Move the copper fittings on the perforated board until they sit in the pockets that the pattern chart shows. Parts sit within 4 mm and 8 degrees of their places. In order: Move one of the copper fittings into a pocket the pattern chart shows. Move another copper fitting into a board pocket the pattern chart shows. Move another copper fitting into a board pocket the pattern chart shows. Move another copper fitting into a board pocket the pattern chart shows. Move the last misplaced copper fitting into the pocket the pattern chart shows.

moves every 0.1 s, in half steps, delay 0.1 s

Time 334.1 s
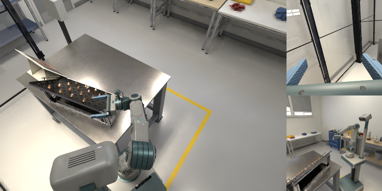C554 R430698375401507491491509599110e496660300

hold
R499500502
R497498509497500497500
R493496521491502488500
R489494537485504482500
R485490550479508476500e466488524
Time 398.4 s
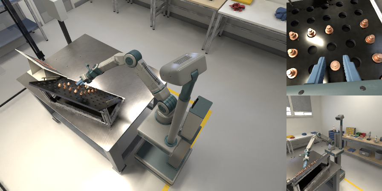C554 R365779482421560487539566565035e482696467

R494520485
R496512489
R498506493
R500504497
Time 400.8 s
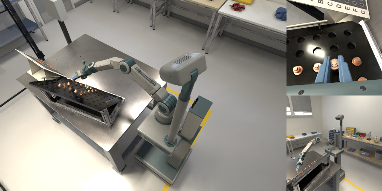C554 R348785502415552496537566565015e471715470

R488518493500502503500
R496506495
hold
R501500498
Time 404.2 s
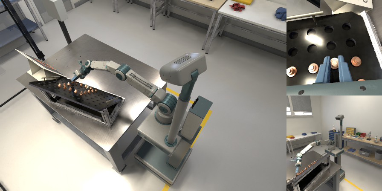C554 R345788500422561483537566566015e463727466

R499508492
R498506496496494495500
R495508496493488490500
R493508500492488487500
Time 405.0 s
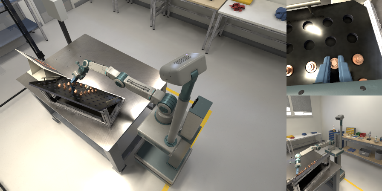C554 R344791498430566474537566566015e459747466

hold
R500500500
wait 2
R500500500500498500520
hold
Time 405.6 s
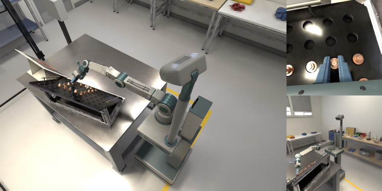C554 R344791498430566474537566566015e459747466

hold
hold
R504494505
R506484512500500500500
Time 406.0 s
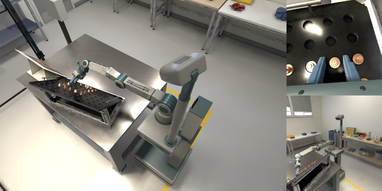C554 R344791498430566473537566566035e459750466

R515468524
R524454528e512436511
R532448527500500500540
R541450519502502501540
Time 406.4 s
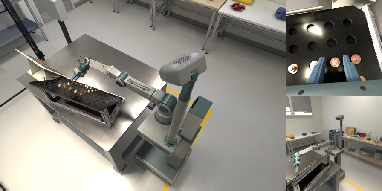C554 R347786501430566473537566566035e461745468

R545458507502500501540
R553458500502500501540
R562454497500500503533
R574444495
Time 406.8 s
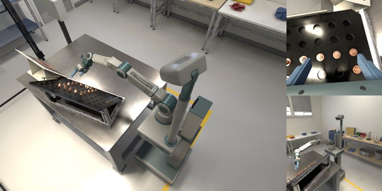C554 R355777504429565474536566566106e466720467

R579442495502502501500
R579444495502502501500
R578444493502500501500
R578444496502500501500
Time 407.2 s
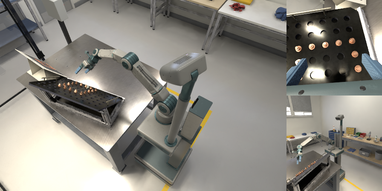C554 R370765503427564476536566566110e479698465

R578442496500500503500
R576444495500500503500
R574446495502500501500
R564452495502500501500
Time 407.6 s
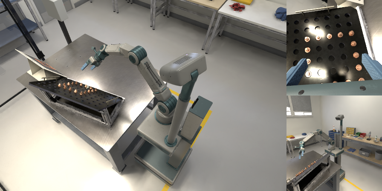C554 R386754502425563477535566567110e491683462

R548466496
R528480499
hold
hold
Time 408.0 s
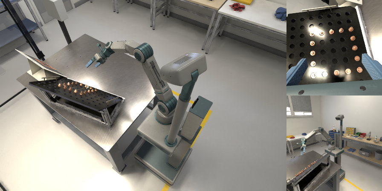C554 R396746501425562478534566567110e499676458

R500500500
hold
hold
hold
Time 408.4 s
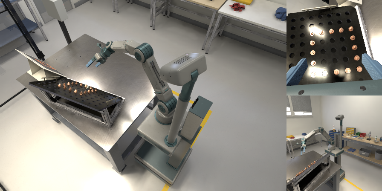C554 R396746501425562477534566567110e499676457

hold
hold
hold
hold
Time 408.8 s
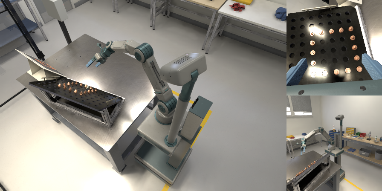C554 R396746501425562477534566567110e499676458

done
